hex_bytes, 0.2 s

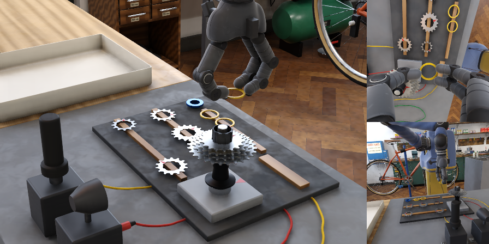R 96 463 974, 1 100 0, 82 -1 57, 28, tips 0 -25 158, 15 25 160, -15 25 160. Camera 630, 0 47 88, 100 -1 0

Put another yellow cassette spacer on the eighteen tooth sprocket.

66A63B7748008007FFEA3800800800800800800800800800
